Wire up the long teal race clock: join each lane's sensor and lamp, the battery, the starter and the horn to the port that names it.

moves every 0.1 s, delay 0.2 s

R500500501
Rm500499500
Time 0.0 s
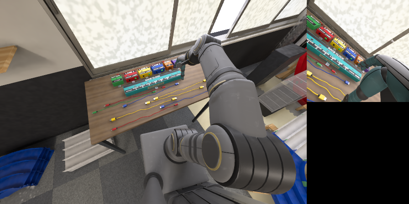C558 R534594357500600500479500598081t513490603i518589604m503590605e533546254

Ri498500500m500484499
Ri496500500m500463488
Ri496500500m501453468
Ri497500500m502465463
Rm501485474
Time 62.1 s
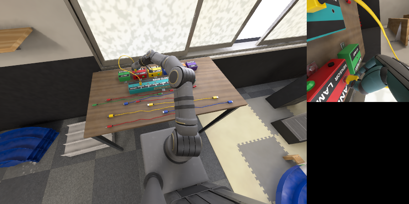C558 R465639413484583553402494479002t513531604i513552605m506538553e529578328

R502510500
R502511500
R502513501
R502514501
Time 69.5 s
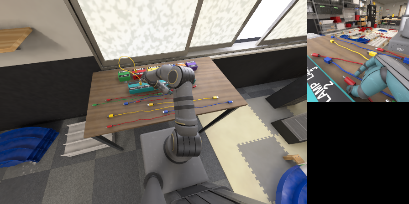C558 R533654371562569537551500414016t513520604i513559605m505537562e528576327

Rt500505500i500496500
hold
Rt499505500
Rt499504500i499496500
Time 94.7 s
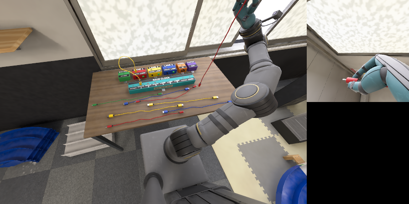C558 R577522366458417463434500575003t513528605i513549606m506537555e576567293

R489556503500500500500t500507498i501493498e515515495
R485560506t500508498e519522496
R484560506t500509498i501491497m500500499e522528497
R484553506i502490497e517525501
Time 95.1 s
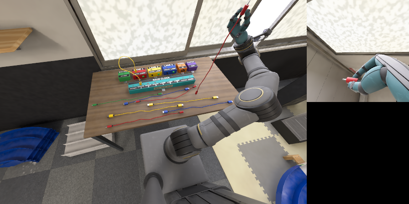C558 R577537364459417463433500575003t514528604i513549606m506537556e579569290

R487543505t501510497i502489496m500501498
R491527503
Rm500501498
Rt501507498i501493498m500500499
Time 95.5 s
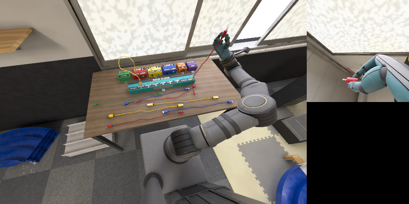C558 R572556366459417463434499575002t513528605i513549606m506537555e585577289

Rt501505499i500495499m500499501
Rm500499502
Ri501494498m500499503
hold
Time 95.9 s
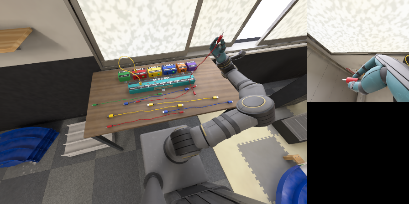C558 R571559366458417463434500575003t513528605i513549606m506538553e586578290

hold
hold
R499500501
hold
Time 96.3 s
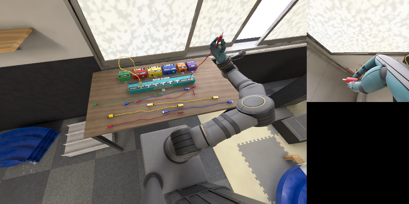C558 R571559366458417463434500575003t513528605i513549606m506537556e586578290

hold
R495503506505499495500
R489507511510499489500
R481513517517498482500e495521535
R475517519521497477500e490524541
R470521517524497475500
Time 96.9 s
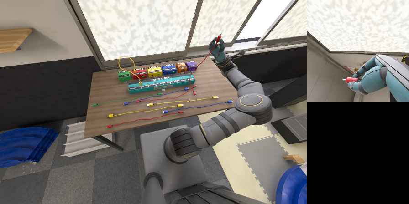C558 R570560368455421459433500574003t513528605i513549606m506537556e585580293

R467523514525497474500
R464524508526496474500
R463524504527495474500
R464524500527495475500
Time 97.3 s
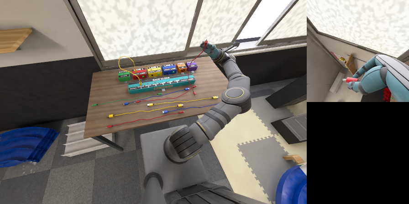C558 R560568373438450440430500572003t513528605i513549606m506537556e581587307

R465524498527494475500t501507498m500500501
R468524498527494476500t501508498i501494498
R470524499528493476500i501493498m500500499
R473524501529492478500t501509497i501492497
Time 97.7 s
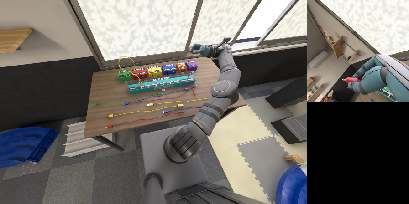C558 R548578373433491426426499567003t513528605i513549606m506537557e573586315

R476523503529491478500t501509497i501490497m500500498
R479523506529490479500t501510497m500500498
R481523509529489480500
R483524513530488481500m500501498
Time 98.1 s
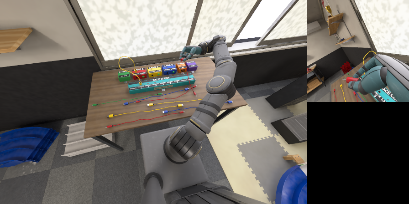C558 R538588373443533425420499560002t514529605i513549606m506537556e567581318

R485524516531488483500
R487524518531487484500
R488524518531486486500
R489524518532486487500
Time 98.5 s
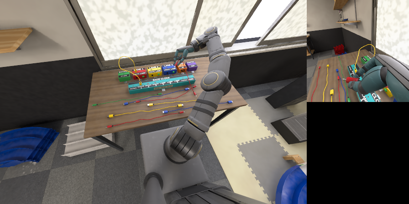C558 R533597377464568437412499548002t514529605i513549606m506538553e561578320

R489525516532485488500
R488525512533485490500
R487525507533484492500
R487524501533483494500
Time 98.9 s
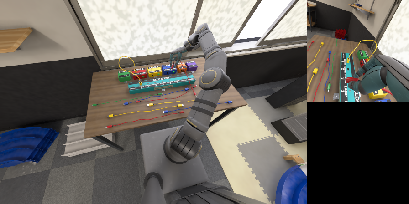C558 R530606384485591462405498533002t514529605i513549606m506538553e558573318

R487525495533483495500
R486525490532483497500
R485526487532483498500
R486526486531483500500
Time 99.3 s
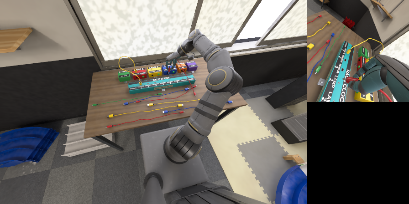C558 R526615387498600498401498512002t514529605i513549606m506538553e560565309

R486527487529484502500
R489526491525486503500
R490524497520488503500t501508498
R492522505514492502500i501492497
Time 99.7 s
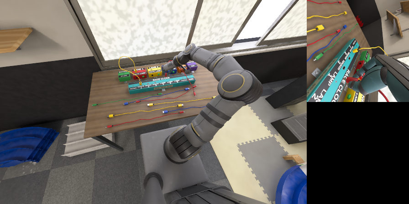C558 R521624383496594534400498492002t514529605i513549606m506538553e564560299

R493520511508495501500t500505498i501494498m500500501
R494517514m500499502
R496513513m500499503
R498508509i501495499
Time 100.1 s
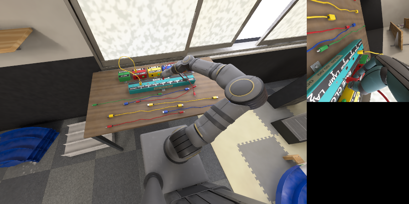C558 R517632384489585551402498481003t514528605i513549606m506538553e570565298

hold
hold
hold
hold
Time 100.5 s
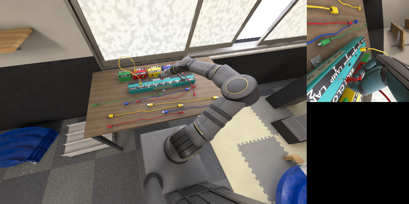C558 R516636388488585551402499480003t514528604i513550606m506537556e571568302

hold
R500500500501500501500t500506499i501493498m500500501
R501502499503500502500t500507498i501492497m499500500
R502504499505500504500i501491497m500500499
R502505499t500508498
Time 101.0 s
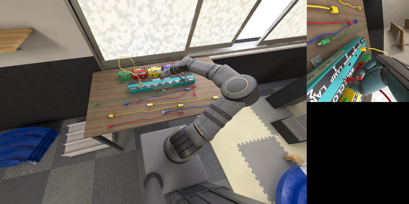C558 R516636388488585551402499480003t514528604i513550606m506537556e571568302

R501504499i501492498
R500504500m500500499
R500504500
R500505500
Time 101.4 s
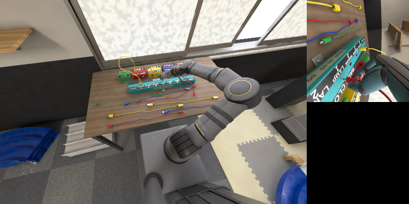C558 R517637388485582555402496480002t514528605i513549606m506537556e574570301

R500505500
hold
hold
Rt502509497i502490496m500501499
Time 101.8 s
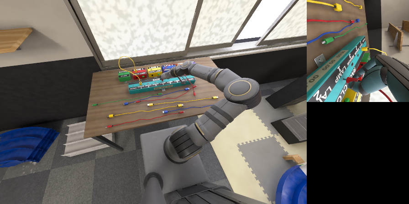C558 R517638388485582555402496480002t513528605i513549606m506537555e574571301

Rt502511497i502489496
Rt502512496i502488495m500501498
Rt502513496i502487495
Rt502515495i502485494
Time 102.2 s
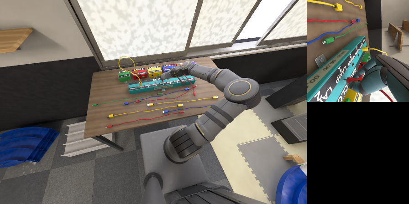C558 R517639388485582555402496480002t513529604i513549606m506538554e574571302

R500502501t502514495
R500504501i502486495
R501505501
R501506500
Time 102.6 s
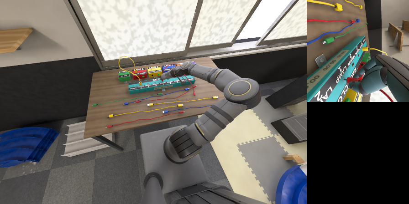C558 R517639388485582555402496480002t513529604i513549606m506538553e574571302

hold
hold
hold
hold
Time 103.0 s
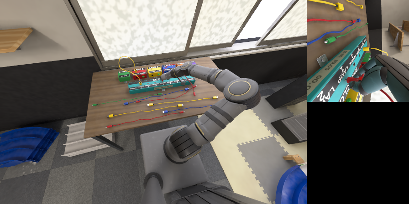C558 R517640388485582555402496480002t513529604i513549606m506538553e575571302

R500502501t503512496
R501504501t503520492i504479490
R501508501t505529486i507470484
R502512501i507470483
